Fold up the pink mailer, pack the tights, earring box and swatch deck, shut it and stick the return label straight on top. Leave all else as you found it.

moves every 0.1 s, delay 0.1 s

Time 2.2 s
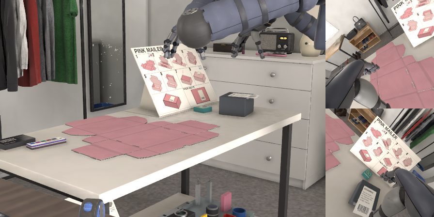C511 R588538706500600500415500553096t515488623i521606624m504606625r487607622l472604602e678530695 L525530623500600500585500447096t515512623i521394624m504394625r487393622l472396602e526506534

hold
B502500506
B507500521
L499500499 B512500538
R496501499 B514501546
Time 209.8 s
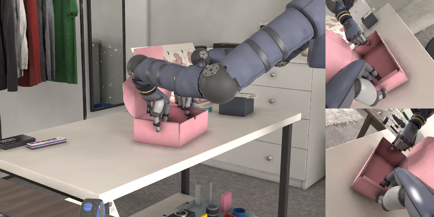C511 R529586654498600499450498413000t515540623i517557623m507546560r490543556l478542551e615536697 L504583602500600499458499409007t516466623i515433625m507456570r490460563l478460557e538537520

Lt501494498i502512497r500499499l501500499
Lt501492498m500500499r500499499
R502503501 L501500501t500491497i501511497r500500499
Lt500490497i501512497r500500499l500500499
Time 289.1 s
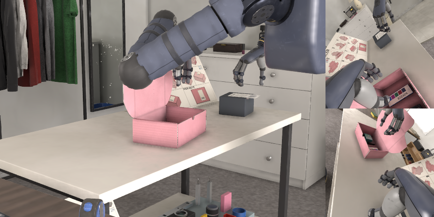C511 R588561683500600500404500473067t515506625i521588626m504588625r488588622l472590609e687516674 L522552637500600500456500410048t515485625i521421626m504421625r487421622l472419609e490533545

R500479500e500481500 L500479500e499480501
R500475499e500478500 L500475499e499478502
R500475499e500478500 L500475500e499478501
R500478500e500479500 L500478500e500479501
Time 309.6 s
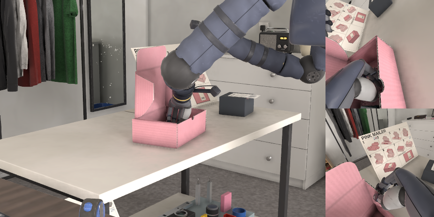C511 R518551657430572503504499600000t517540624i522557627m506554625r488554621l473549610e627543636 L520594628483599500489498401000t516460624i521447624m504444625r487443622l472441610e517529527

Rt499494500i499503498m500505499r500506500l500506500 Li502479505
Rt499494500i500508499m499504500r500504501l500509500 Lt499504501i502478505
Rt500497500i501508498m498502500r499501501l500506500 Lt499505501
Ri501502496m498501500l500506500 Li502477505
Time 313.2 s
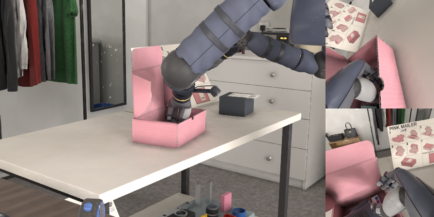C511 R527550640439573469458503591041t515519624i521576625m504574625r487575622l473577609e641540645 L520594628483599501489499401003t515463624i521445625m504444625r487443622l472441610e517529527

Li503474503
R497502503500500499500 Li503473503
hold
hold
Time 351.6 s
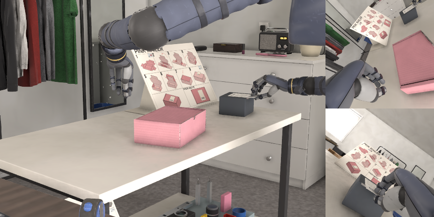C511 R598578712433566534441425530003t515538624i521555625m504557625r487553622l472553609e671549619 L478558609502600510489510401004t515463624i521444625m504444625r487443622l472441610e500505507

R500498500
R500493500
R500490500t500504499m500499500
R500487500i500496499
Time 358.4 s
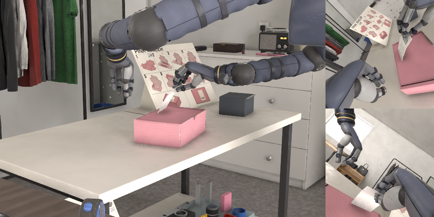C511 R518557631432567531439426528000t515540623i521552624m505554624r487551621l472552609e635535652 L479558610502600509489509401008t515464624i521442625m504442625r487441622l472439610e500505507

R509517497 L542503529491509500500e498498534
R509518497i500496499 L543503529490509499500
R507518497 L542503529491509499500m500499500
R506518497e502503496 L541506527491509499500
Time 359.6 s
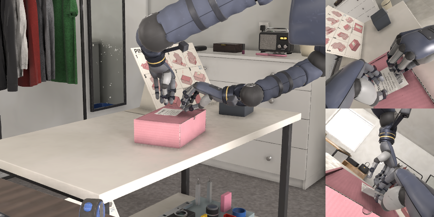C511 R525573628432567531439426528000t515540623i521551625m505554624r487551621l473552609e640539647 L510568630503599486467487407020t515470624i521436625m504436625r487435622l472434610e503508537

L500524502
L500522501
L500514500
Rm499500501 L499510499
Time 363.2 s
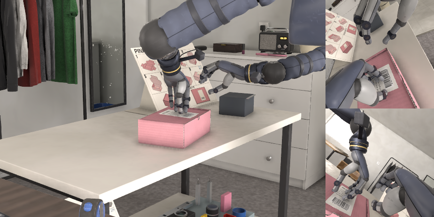C511 R543556636432567531439426528030t515524624i521569626m504569625r487570622l473572609e658529659 L522574624502599486467488406023t515471624i521435626m504430627r487435622l472434610e504512531

L499514500m500504499
L499512497m500502501
L497508494
L495491490m500499502
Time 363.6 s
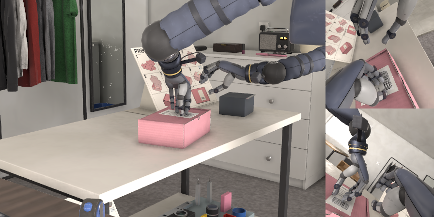C511 R543556636432567531439425528030t515524624i521569626m504569625r487570622l473572609e658529659 L523576626502599488467489406018t515471624i521438625m504438624r488435621l472434610e505513532

L492472485i500498501m500498502
L488461478
L485464468m500499500
L483467463i500501500
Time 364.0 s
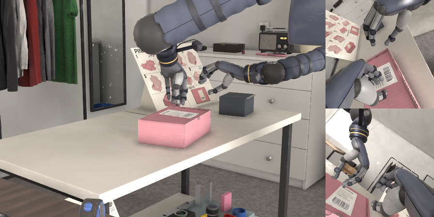C511 R543556637432567530439426528030t515524624i521569626m504569625r487570622l473572609e658529659 L518565617502599486467488406020t515471624i521435626m504436626r487435622l472434610e501509525

L482468463
L482469463
L483471466
L489482479
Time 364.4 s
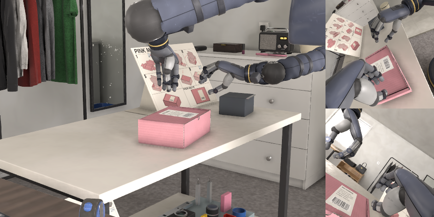C511 R543556637432567531439426528030t515524624i521569626m504569625r487570622l473572609e658529659 L511551601502599486467488406020t515471624i521436626m504436626r487435622l472434610e498501509

L496493493e498492494
L500500500
hold
hold
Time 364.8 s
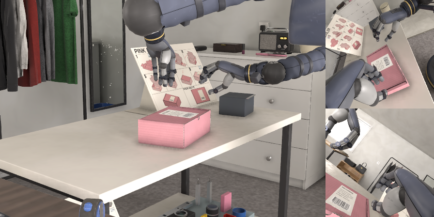C511 R543556637432567531439426528030t515524624i521569626m504569625r487570622l473572609e658529659 L509548598502599486467488406020t515471624i521436626m504436626r487435622l472434610e497497504

hold
R507494510t500497500i500503500m500503500r500503500l500503500 L512512515500501500500
R515488521t500496500m500504500r500504500 L523525532
R518486527t500494500i500505500m500505500r500506500l500505500 L528531540
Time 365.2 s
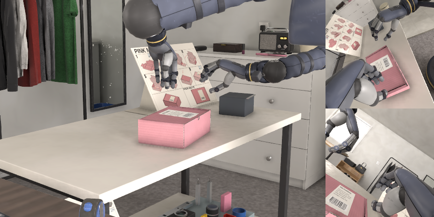C511 R545555639432567531439426528032t515523624i521571626m504571625r487571622l473574609e659528660 L512551602503599486466488407020t515471624i521436626m504436626r487435622l472434610e497498506

R518487527t500497500i500503500m500503500r500503500l500503500 L527530539500501500500
R518486525t500494500i500506500m500505500r500505500l500506500e520476513 L526530536
R517486523t500497500i500503500m500503500r500502500l500503500e520475512 L523530532
R517486523t500494500i500506500m500506500r500506500l500506500e521476509 L515532521
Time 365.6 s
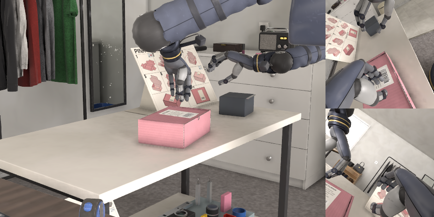C511 R552549650432567531439426528041t515519624i521575626m504575625r487576622l473578609e669519665 L522563617503599485465487407020t515471624i521436626m504436626r487435622l472434610e500507524

R517487525t500497500i500503500m500503500r500503500l500502500e521475507 L508532511
R517486525t500493500i500506500m500506500r500507500l500504500 L503524504
R516487523l500504500 L500514500
R510492513 L500510499
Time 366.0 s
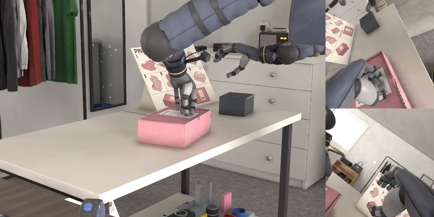C511 R560543661432567531439426528055t515512624i521582626m504582626r487583622l472584609e678507669 L527575623503599485465487407019t515471624i521436626m504437625r487435622l472434610e505513531

R503497504l500502500 L500512498i500499500
L499512497m500497501
L498512496498501500500m500495502
Li501496501m500494503
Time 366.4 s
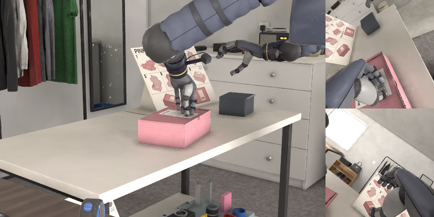C511 R562541663432567531439425528060t515509624i521584626m504584625r487585622l472587609e682504669 L527576624502599488465489407016t515471624i521439624m504440623r488436621l472434610e505514531

Li501495501m500493503
Li501494501m500492503r500498501
Li501494502m500491504
Li500494502m500490504
L499511496i500493502m499490504
R498501502 Lm499489504r499498501
R497502503 Li501493502
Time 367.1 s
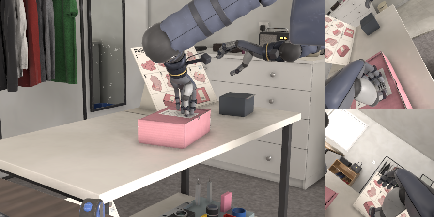C511 R562541663432567531439425528060t515509624i521584626m504584625r487585622l472587609e681504669 L527576624502599488464489407017t515471624i521438624m504439624r488436621l472434610e505514531

Lm499488505
Li501492503
Lm499487505
hold
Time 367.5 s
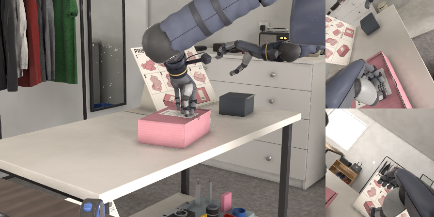C511 R561541663432567531439425528060t515509624i521584626m504584625r487585622l472587609e681504669 L527576624502599488464489407018t515471624i521437625m504438624r487435622l472434610e505514531

R498501502 L498504496t500501500i501491502m500486505r500498500l500499500
L497485494i501490502
L495469490t500504500i501490500m500485503r501497500l500496500
L490466482i500500499m500498499r501498500e487481482
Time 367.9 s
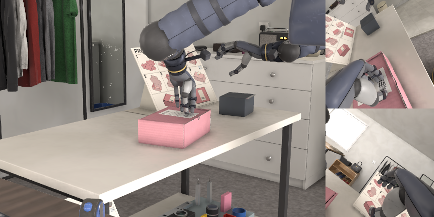C511 R561542664432567531439426528060t515509624i521584626m504584625r487585622l472587609e681504669 L526571622502599486464488407029t515471624i522428627m504425629r487433622l472433610e504513530

L487473473t500505500i499501498m500504497r500497500l500495500e488482475
L486479470i499503499m500506497e491486472
L485481472t500505500i499498499m500501498r500495500l500495500e493487472
L484483473i500498500m500499499
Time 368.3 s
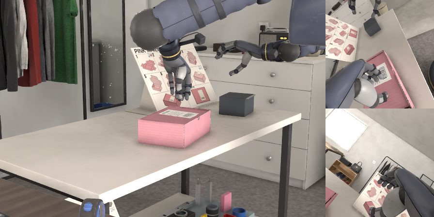C511 R561541664432567531439426528060t515509624i521584626m504584625r487585622l472587609e681504669 L521560611502599486464488407033t515476624i521429625m504428626r487430622l472427610e499506519

L485483473t500506500i500495500m500496500r500495500l500495500
L486483472t500504500
L486482472t500506500i500495500m500495500r500495499l500495500
L485483472t500504500
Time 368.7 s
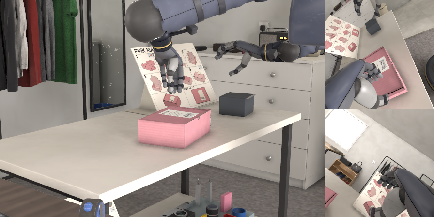C511 R561542664432567531439426528060t515509624i521584626m504584625r487585622l472587609e681504669 L514553599502599486464488407043t515482624i521424625m504424625r487424622l472422610e498500507

L484483473t500505500i500495500m500495500r500495500l501495500
L485483473r500496500
L486483473t500505500i500495500m500495500r500495500l500495499
L485483472t500504500i500496500r500496500
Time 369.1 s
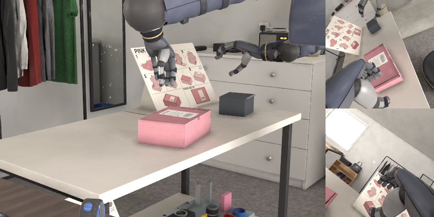C511 R561542664432567531439426528060t515509624i521584626m504584625r487585622l472587609e681504669 L508545587502599486464488407053t515487624i521419625m504419625r487418622l473416610e498494495

L487485476l500497500
L493492487
hold
hold
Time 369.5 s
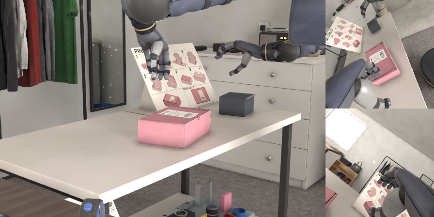C511 R561541664432567531439426528060t515509624i521584626m504584625r487585622l472587609e681504669 L504540579502599486464488407059t515490624i521416625m504416625r487415622l472413609e500490486

hold
hold
hold
hold
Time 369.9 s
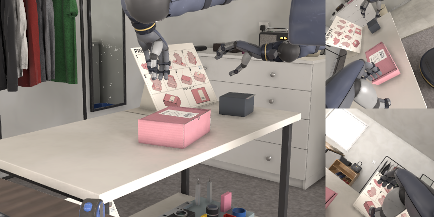C511 R561542664432567531439426528060t515509624i521584626m504584625r487585622l472587609e681504669 L504540579502599486464487407059t515490624i521416625m504416625r487415622l473413609e500490486

hold
hold
hold
hold
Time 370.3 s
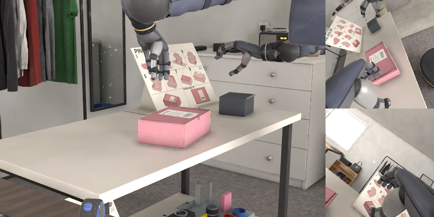C511 R561542664432567531439426528060t515509624i521584626m504584625r487585622l472587609e681504669 L503540579502599485464487407059t515490624i521416625m504416625r487415622l473413609e500490486

hold
hold
hold
hold
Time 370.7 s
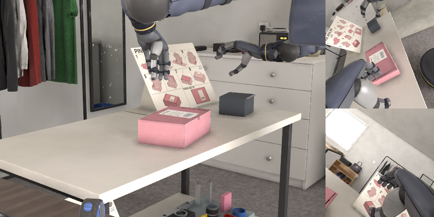C511 R561542664432567531439426528060t515509624i521584626m504584625r487585622l472587609e681504669 L504540579502599486464487407059t515490624i521416625m504416625r487415622l473413609e500490486

done
